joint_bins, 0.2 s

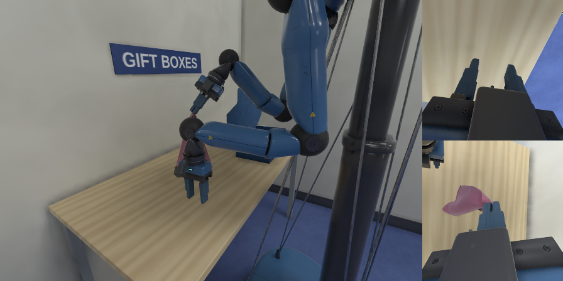R joints -48 15 122 3 -97 -60, 414 179 355, 38 51 -77, 82 19 53, 2. L joints 27 -17 118 0 -101 -114, 301 325 103, 0 -1 -100, -100 -4 0, 45. Torso joints 797. Base. Camera -65 743 471, 56 -77 -31, -82 -57 -4

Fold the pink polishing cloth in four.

124 128 123 133 131 153 14 150 137 123 128 124 106 113 128 128 128 128
